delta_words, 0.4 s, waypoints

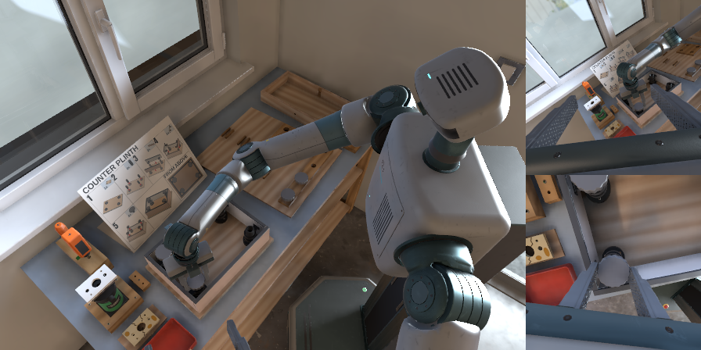R -202 1083 447, 0 100 0, 88 0 48, 55. L -116 659 164, -41 41 82, 91 21 35, 128. Base. Camera 1205, 0 78 62, 100 0 0

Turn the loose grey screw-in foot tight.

R right 0 cw 2 open 24 L right 0 tipaway 0 B500500500
